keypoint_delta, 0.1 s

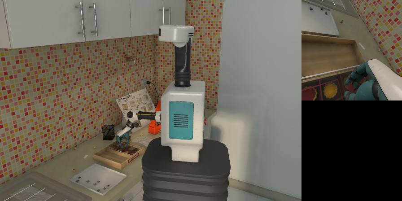R -198 804 1603, 4 100 -2, -98 4 -19, 11, tips 15 33 124, 24 59 125, 6 59 125, -10 42 56, -22 42 51. Base. Camera 860, -1 29 96, 100 2 0

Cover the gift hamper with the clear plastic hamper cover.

R506502509490500498511499502t501512496i499494498m500496498r500500500l500500500 B500500500
